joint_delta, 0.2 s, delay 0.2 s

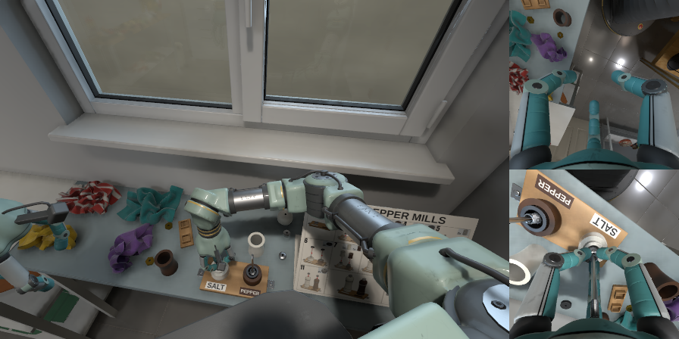R joints 59 17 -87 91 -144 104 159, 417 -33 75, -15 2 -99, 47 88 -6, 10, tips 0 -13 146, 11 6 146, -12 7 146. L joints 131 50 -126 130 -97 86 -112, 374 240 380, 1 0 -100, -92 -40 0, 60, tips 0 38 147, 33 -19 147, -33 -19 146. Torso joints 491. Base. Head -21 44. Camera 103 -28 750, 67 -26 -70, -36 -93 0

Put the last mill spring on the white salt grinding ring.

R524508505532510527507514t500490500i509505500m492505500 L500500500500500500500501t500500500i500500500m500500501 B500500500
